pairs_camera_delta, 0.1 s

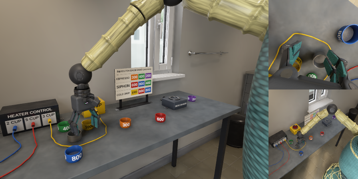R -211 163 658, 0 97 25, -70 18 -69, 82. Base. Camera 376, 0 -97 -24

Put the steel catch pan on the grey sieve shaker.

position x=-9 y=+1 z=-1 rotation rx=+0.1 ry=-0.1 rz=+0.2 | base forward=+0 left=+0 turn_left=+0.0
